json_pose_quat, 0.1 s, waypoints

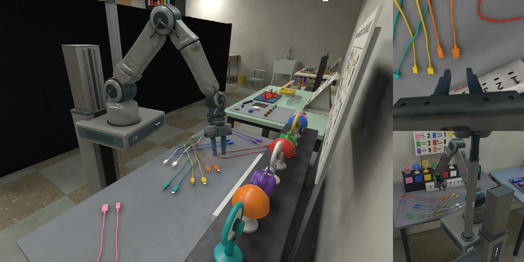R 564 -17 85, 23 -26 -94, 74 68 -1, 31. Camera 729 -752 526, -32 85 -42, 93 37 4
{"arm": {"position": [0.564, -0.017, 0.085], "rotation": [0.160, 0.395, 0.902, -0.074], "gripper": 0.031}}

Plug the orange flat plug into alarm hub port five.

{"arm": {"position": [0.559, -0.017, 0.044], "rotation": [0.159, 0.394, 0.903, -0.073]}}
